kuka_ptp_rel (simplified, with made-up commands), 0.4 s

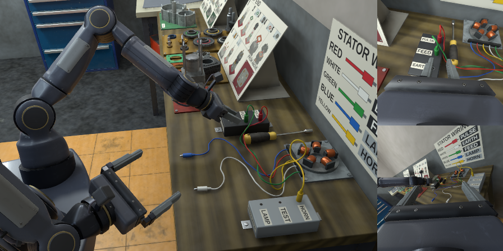R joints 48 -16 -3 149 87 72 55, 339 -227 251, 86 51 -7, 44 -80 -40, 110. L joints 12 48 29 94 63 -33 89, 674 139 83, 78 -4 -63, -6 -100 -2, 32. Torso joints 531. Camera 280 -736 737, 21 78 -58, 96 -29 -4

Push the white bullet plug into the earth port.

R: PTP_REL {A1 -0.03, A2 -0.11, A3 0.07, A4 -0.08, A5 0.00, A6 -0.06, A7 0.22}
L: PTP_REL {A1 -4.41, A2 -2.42, A3 5.04, A4 -2.42, A5 33.16, A6 -12.01, A7 -27.18}
